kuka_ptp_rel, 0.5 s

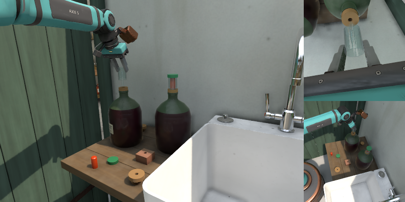R joints -7 -2 92 -4 60 7, 743 66 369, 50 0 -87, 0 100 0, 37. Base. Camera -7 -453 446, 87 43 -25, 43 -90 -3

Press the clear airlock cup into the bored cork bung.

PTP_REL {A1 -0.04, A2 -0.08, A3 2.94, A4 -0.14, A5 -2.86, A6 0.26}
GRIP(0.0)
